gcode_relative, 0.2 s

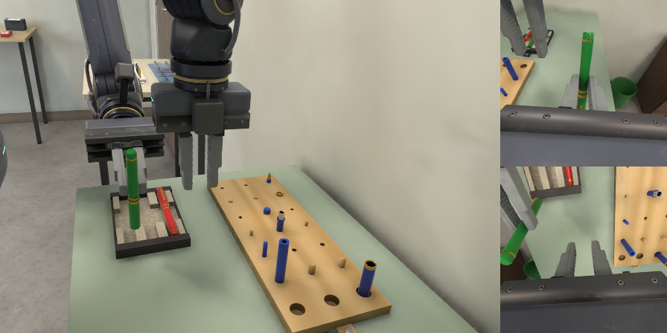R 457 -228 146, -1 0 -100, 100 -3 -1, 22. L 375 -181 123, 0 -95 -32, -100 0 0, 13. Base. Camera 347 -657 374, 35 83 -43, 93 -36 6

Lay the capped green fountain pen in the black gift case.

T1 G91 G1 X42.4 Y13.7 Z-7.6 A0.1 B-0.1 C0.3 S22.3
T2 G91 G1 X5.1 Y19.6 Z-11.6 A14.7 B0.2 C0.0 S10.3
